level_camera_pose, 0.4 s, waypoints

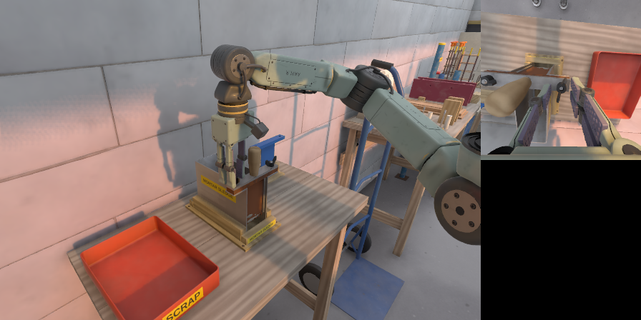R -16 317 557, 0 100 0, -65 0 -76, 34. Base. Camera 527, 0 45 89, 100 0 0
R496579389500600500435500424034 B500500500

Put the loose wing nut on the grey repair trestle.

R497579389500600500435500424006
